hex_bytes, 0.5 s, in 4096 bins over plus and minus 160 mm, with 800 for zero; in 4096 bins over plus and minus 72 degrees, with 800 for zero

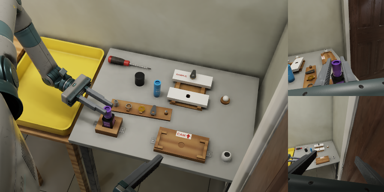R 80 597 257, 48 52 71, 79 9 -60, 128. L -134 1130 800, 85 12 -52, -52 -4 -85, 29. Base. Camera 1260, 0 80 61, 100 -1 0

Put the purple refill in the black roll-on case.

8008008008008008000006F07F4829800800800CBF800800800
